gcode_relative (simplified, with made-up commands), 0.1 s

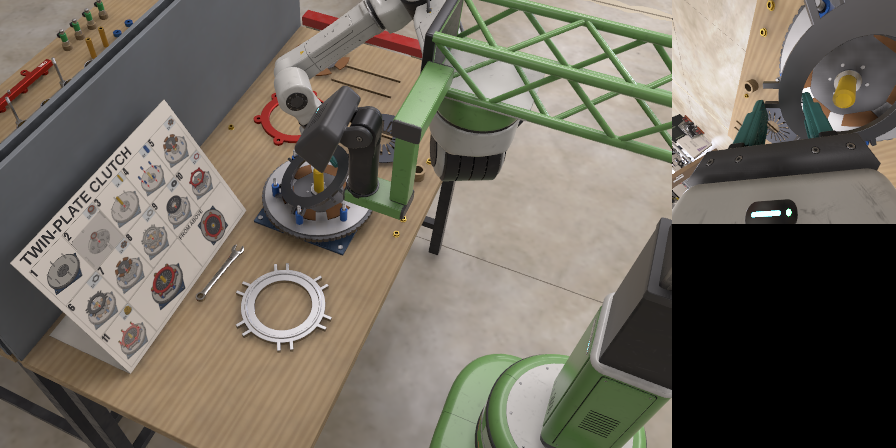R 633 -168 156, -42 -24 -88, 65 59 -47, 49. Base. Camera 205 811 1250, 26 -56 -79, -91 -42 0

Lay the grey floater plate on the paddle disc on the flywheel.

G91 G1 X-2.1 Y-1.1 Z-5.1 A0.7 B-1.3 C0.0 S39.3
